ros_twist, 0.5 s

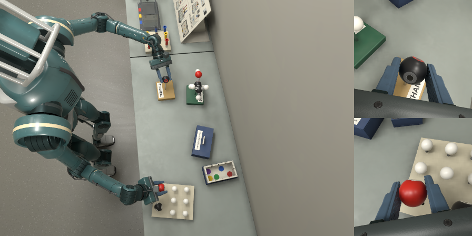R 454 -413 102, 69 12 -71, 22 -97 5, 36. L 532 145 137, 21 -74 -64, -96 -28 0, 39. Base. Camera 431 -539 1292, 11 36 -93, 99 -13 6

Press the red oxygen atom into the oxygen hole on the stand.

right_twist: {linear: {x: 0.073, y: 0.143, z: 0.076}, angular: {x: -0.59, y: -0.10, z: 0.97}}
right_gripper: {position: 0.034}
left_twist: {linear: {x: -0.068, y: -0.046, z: -0.002}, angular: {x: 0.00, y: 0.00, z: 0.00}}
left_gripper: {position: 0.000}
cmd_vel: {linear: {x: 0.000, y: 0.000}, angular: {z: 0.000}}
